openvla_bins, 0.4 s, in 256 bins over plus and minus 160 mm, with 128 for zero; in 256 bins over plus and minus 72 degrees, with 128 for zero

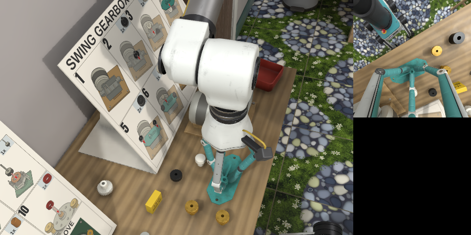R 95 125 729, 6 66 75, -99 15 -5, 10, tips 0 -12 199, 10 6 199, -10 5 199. Camera 648, -6 -66 -75

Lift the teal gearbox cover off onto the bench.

128 128 129 128 131 130 22 128 119 130 139 133 132 118 135 132
